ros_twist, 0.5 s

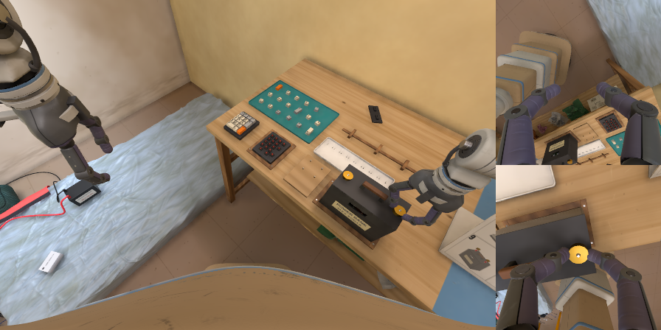R 274 -376 144, 0 0 -100, -87 -49 0, 19, tips 0 -18 146, 0 17 146. L 299 261 324, 0 0 -100, 97 26 0, 47, tips 0 32 146, 0 -32 147. Base. Head 0 57. Camera 86 0 644, 54 0 -84, 0 -100 0

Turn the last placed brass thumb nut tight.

right_twist: {linear: {x: 0.001, y: 0.001, z: 0.000}, angular: {x: 0.00, y: 0.00, z: -1.10}}
right_gripper: {position: 0.004}
right_thumb: {thumb_x: 0.000, thumb_y: 0.000, thumb_z: 0.000}
right_index: {index_x: 0.000, index_y: 0.000, index_z: 0.000}
left_twist: {linear: {x: 0.000, y: 0.000, z: 0.000}, angular: {x: 0.00, y: 0.00, z: 0.00}}
left_gripper: {position: 0.047}
left_thumb: {thumb_x: 0.000, thumb_y: 0.000, thumb_z: 0.000}
left_index: {index_x: 0.000, index_y: 0.000, index_z: 0.000}
cmd_vel: {linear: {x: 0.000, y: 0.000}, angular: {z: 0.000}}
head: {pan: 0.00, tilt: 0.00}
